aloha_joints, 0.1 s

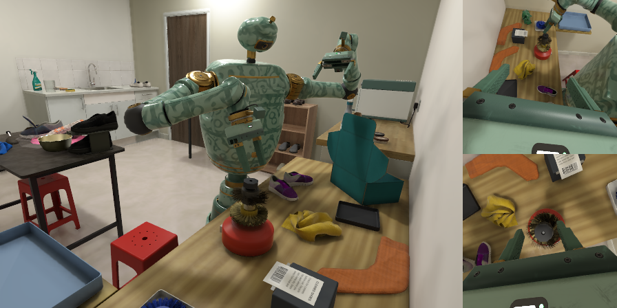R joints 66 60 -51 127 -146 109 7, 462 -244 262, 38 14 -91, 30 -95 -2, 63. L joints 71 74 -12 134 -81 93 -32, 313 201 505, 30 -74 -60, -94 -32 -8, 110. Torso joints 343. Base. Camera 1029 -669 527, -81 49 -32, 51 86 3
[1.244, 1.289, -0.214, 2.336, -1.420, 1.630, -0.564, 1.00, 1.145, 1.040, -0.892, 2.209, -2.546, 1.896, 0.117, 0.57, 0.343, 0.000, 0.000, 0.000]

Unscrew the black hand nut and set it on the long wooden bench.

[1.244, 1.289, -0.214, 2.335, -1.420, 1.630, -0.564, 1.00, 1.228, 0.981, -0.970, 2.122, -2.555, 2.051, 0.122, 0.57, 0.343, 0.000, 0.000, 0.000]
